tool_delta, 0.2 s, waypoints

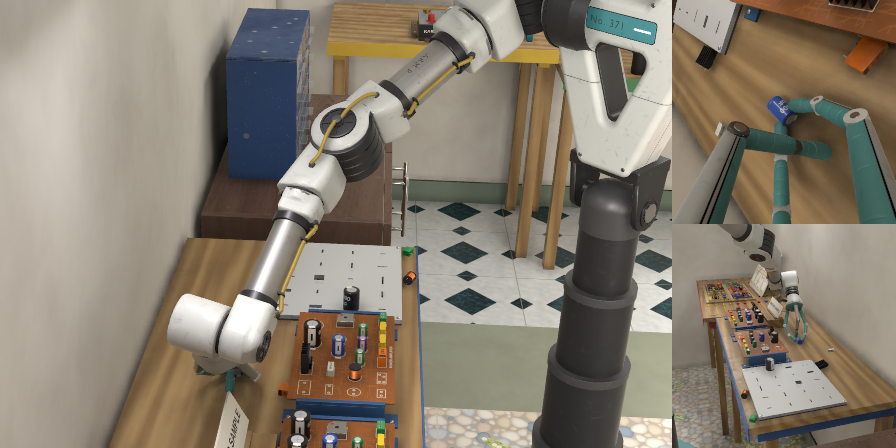R -142 1022 1472, 12 72 69, -12 70 -71, 37, tips 0 46 164, 14 4 203, -15 4 203. Base. Camera 1033, 1 45 89, 100 -2 0

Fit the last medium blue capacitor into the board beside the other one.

R510478480500501501485t500500500i482498495m518498495 B500499500
